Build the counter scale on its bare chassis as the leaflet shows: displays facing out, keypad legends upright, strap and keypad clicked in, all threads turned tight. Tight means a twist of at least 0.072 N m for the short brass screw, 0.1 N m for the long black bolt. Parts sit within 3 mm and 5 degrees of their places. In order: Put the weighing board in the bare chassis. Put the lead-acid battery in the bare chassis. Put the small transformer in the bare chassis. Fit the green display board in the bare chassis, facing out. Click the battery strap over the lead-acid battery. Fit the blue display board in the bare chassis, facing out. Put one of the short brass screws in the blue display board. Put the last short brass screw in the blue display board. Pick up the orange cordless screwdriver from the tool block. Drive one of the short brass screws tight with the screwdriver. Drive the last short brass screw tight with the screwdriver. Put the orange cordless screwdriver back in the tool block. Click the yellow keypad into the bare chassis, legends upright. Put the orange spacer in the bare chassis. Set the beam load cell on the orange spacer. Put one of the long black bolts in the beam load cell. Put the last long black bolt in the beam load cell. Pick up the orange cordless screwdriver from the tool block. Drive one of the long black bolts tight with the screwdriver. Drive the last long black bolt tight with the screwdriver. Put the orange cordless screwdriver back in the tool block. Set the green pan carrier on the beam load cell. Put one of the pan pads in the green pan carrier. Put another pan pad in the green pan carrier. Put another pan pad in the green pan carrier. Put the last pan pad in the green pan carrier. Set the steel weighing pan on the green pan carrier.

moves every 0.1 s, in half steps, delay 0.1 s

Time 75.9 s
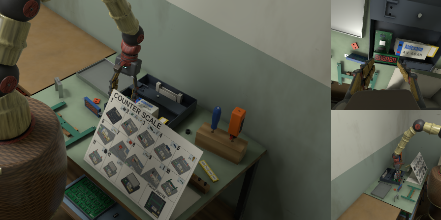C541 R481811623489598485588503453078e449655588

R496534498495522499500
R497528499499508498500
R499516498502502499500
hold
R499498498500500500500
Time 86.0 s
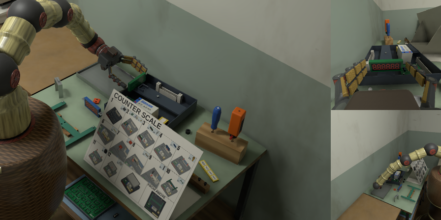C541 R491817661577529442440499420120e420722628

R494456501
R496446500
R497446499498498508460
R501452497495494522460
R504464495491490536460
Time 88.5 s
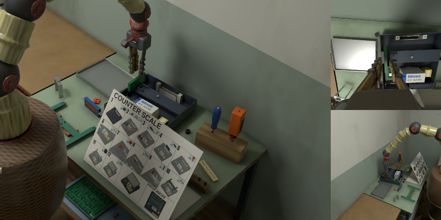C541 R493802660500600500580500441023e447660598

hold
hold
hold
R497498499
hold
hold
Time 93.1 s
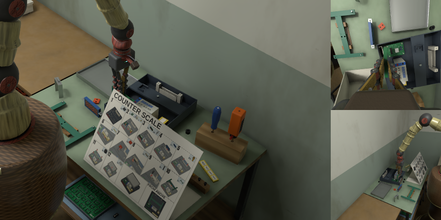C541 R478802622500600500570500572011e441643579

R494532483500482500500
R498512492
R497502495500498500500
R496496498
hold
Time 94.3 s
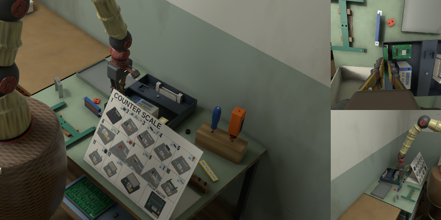C541 R477809619499600500560501580011e444648581

R497504499499500498500
R497510499498500497500
R496516498498500492500
R496518498498500492500
R496518498
R497514499
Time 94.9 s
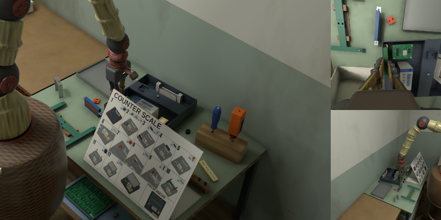C541 R477812619503600498560500580011e443650583

R497508502
R496502500
R497502499502500503500
R501504497506500506500
R501508497
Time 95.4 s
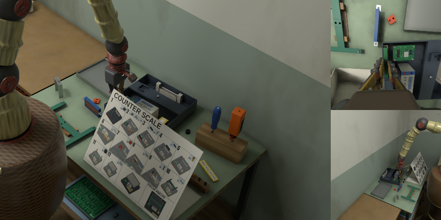C541 R477815619503600498560500580011e444652584

R501510497504500502500
R499510498
R499508498
R499504498
hold
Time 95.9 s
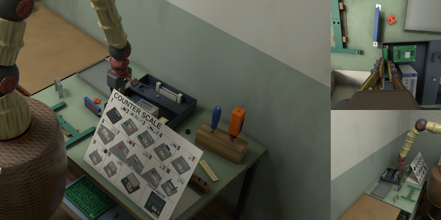C541 R477819619500600501560500580011e447655584

hold
R499498498500500500510
R499498498500500500509
hold
hold
hold
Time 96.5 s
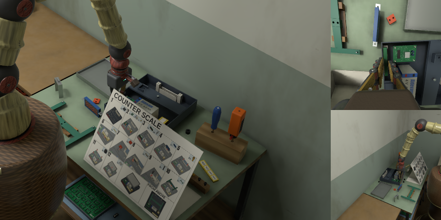C541 R477819619500600501560499580019e447655585

hold
hold
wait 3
R489492502500502500500
R478482506500504500496
R459468520500508500500
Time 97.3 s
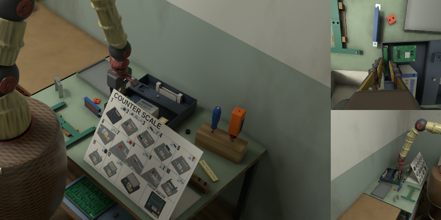C541 R477819619500600501560500580020e447654585

R435458532500512500500
R412454544500516500500
R398458552500518500500
R392468557499520503500
R390476558499520503500
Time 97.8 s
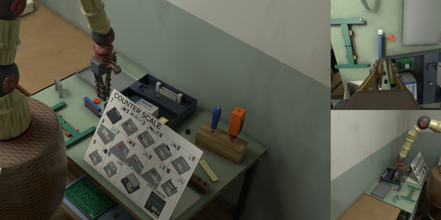C541 R459809628501600500569499572016e433647587

R390482558501522502500
R390484558501522502500
R390492558501522502500
R392498557501520502500
R400506551502520503500
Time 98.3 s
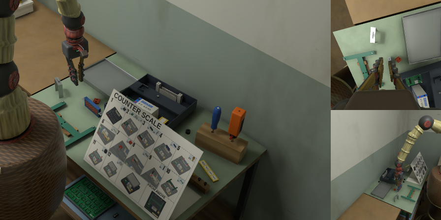C541 R433805643501600500581499559016e415645594

R413512546502518503500
R437512531499512503500
R460508519499508503500
R482502509
hold
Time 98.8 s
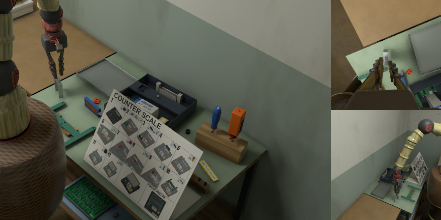C541 R411808655501600499589499546016e404649601

hold
hold
hold
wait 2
R502498496
hold
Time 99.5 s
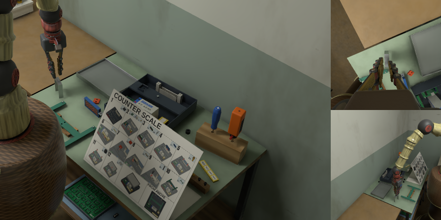C541 R410808655500600500589500546016e403649601

R502496496
hold
hold
R503502498
R503510498
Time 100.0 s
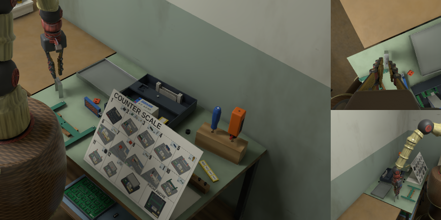C541 R410808655500600500589500546016e404649601

R505518497
R505522497
R505524497
R503522498
R501514497
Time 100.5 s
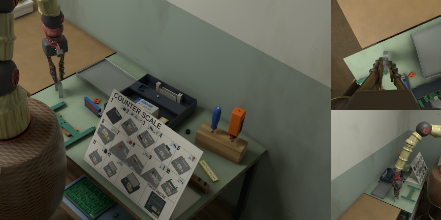C541 R411814655500600499589500546016e404653604

R501506497
hold
hold
R501498497502502499484
hold
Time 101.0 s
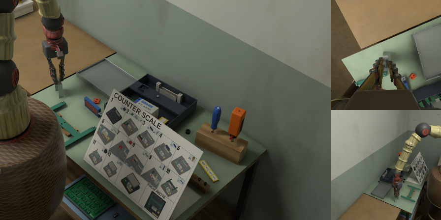C541 R411816655500600500589500546016e405654605

hold
hold
hold
hold
hold
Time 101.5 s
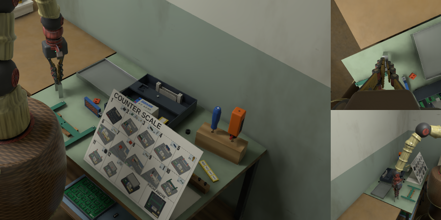C541 R411816655501600500589499545005e404654605

hold
hold
hold
hold
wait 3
R507488496
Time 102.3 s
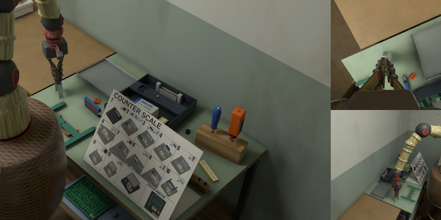C541 R411816655501600500589499545003e404654605

R516478492501504502500
R539460483501512502500
R562448474500522500500
R587442466500530500500
R604444460498536501500
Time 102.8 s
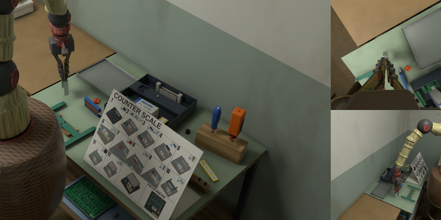C541 R420808652500600501594500535003e409649600

R614450456497538499500
R617456457499540498500
R618462456499540498500
R620464455499542498500
R620468455499542498500
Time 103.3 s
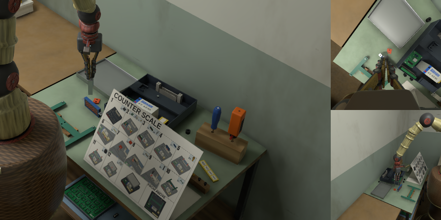C541 R450797641499600501600501500003e423641588

R620468455499542498500
R622470454498542497500
R622476454498542497500
R622484454499542498500
R618492456499540498500
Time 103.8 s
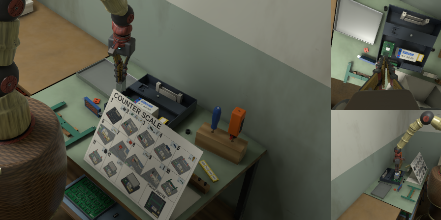C541 R478790631500600501594500466003e437639579

R605502462499536498500
R583512468499530498500
R551516480499520498500
R524512490
R504506495
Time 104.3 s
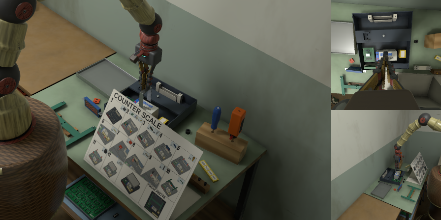C541 R503793622499600500580501440003e450644575

R498500497501502497500
R496498498
hold
hold
hold
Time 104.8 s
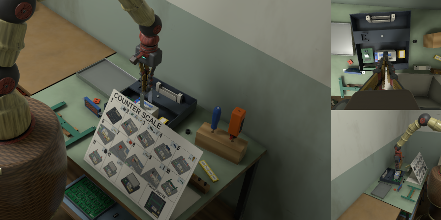C541 R504793621501600500580500439003e451645576

R496496500
hold
hold
R497496499
hold
R497496499
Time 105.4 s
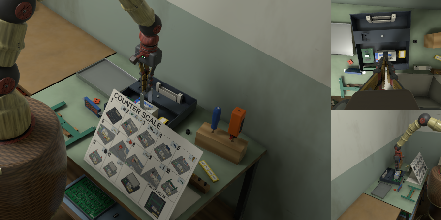C541 R504793622501600500580500439003e451645576

hold
R497498499
R497500499498498501500
R497504499
R497506499
R497504499
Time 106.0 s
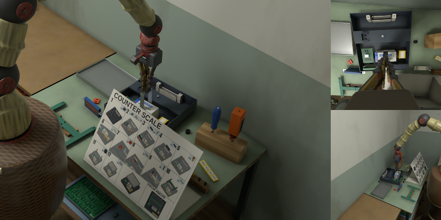C541 R504794622500600499580500440003e451645576

R497500499
hold
hold
hold
hold
R497504499
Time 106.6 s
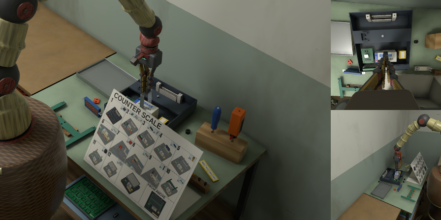C541 R504795622500600499580500440003e452646577

R497516499
R497532499
R499542498
R496548498
R496546498
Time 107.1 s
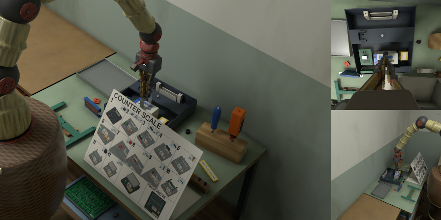C541 R504803622500600499580500440003e454650579

R497540499
R499532498
R497524499
R497520499
R498522501
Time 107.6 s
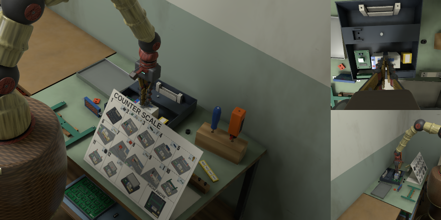C541 R504811622500600499580499440003e457657582

R498524501501500502500
R497522499
hold
hold
R496512498
R496506498
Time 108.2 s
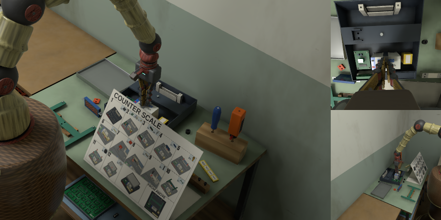C541 R504813622499600499580500440003e458658582

R496500498
R496494498
hold
hold
R497494499500500500510
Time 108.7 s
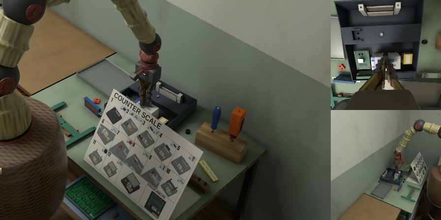C541 R504813622499600500580500440003e458657582

hold
hold
hold
R496496498
hold
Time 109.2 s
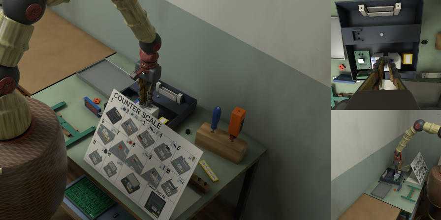C541 R504812622499600500580500440016e458657582

R498492497
R496482498
R488470500500494500508
R473460502500482500500
R452460506500466500500
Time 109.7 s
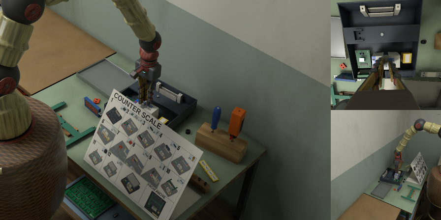C541 R503809622499600499581500441016e457655581

R429466510500450500500
R413480515500440500500
R404496516500432500500
R402508515500428500500
R402514515500428500500
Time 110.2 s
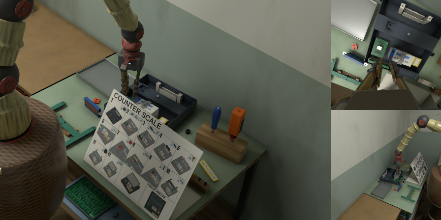C541 R485803625500600499599500483024e445647582

R400522516501428502500
R399530515501428502500
R405536513501432502500
R414542513501438502500
R432538511501450502500
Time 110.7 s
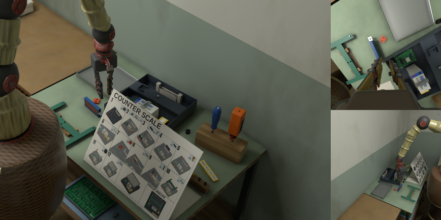C541 R460810630500600499588500547024e433648589

R454528505500466500500
R476512503503480501500
hold
R501498497
hold
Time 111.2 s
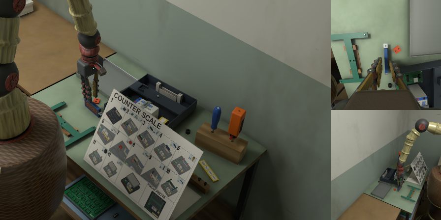C541 R448817632500600500572500570024e429651593

hold
hold
hold
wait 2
R502504496
R502512496
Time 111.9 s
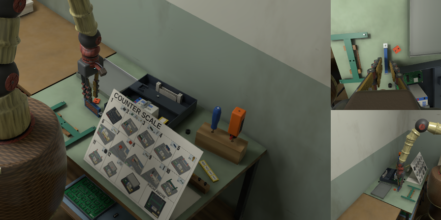C541 R449817632500600500572500570024e429652593

R502520496499502498500
R502526496
R502528496
R501526495
R501516497
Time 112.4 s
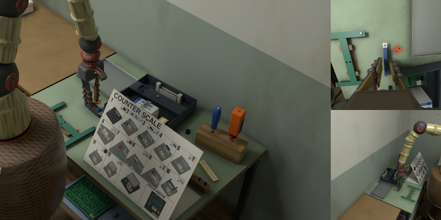C541 R449822631501600500572500569024e431656596

R499508498
R499502498
hold
hold
R501496497500500500483
hold
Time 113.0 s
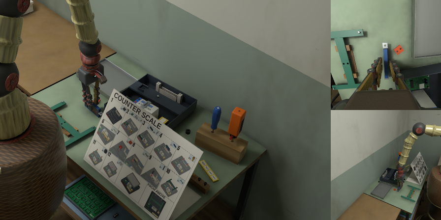C541 R449826631501600500572500569024e431659598

hold
hold
hold
hold
hold
hold
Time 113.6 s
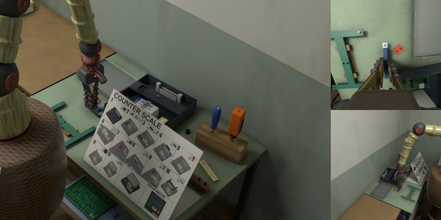C541 R449826631501600500572500569011e431659598

hold
hold
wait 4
R499488498
R499474498
R502452499
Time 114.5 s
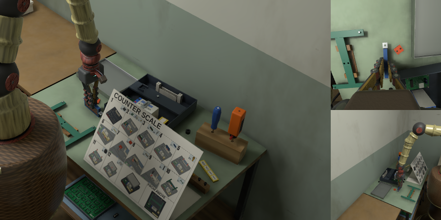C541 R449825631501600500572499569011e431658597

R502434499501502502500
R508422502499510503500
R518422503498520501500
R535428511498536501500
R550438516500552500500
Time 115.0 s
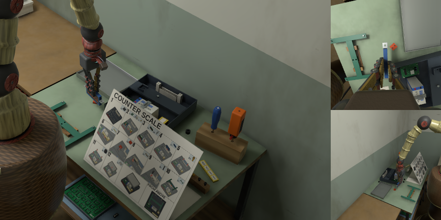C541 R451810632500600500577500563011e429647590

R562444521500564500500
R567450522500572500500
R570458523500576500500
R569468521500576500500
R567478522500574500500
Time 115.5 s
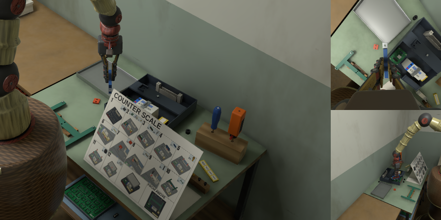C541 R468796638499600500600501504011e433642585

R568486524499574498500
R567494522499574498500
R568496524502576499500
R567496522502576499500
R567494522502574499500
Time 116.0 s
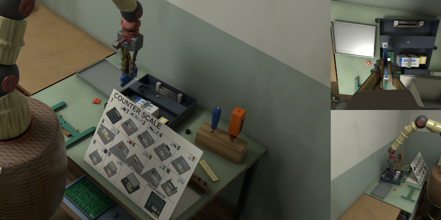C541 R487794645499600499580500439011e442647588

R567494522501574497500
R566496523499576498500
R566500523499576498500
R566506523502574499500
R566516523502574499500
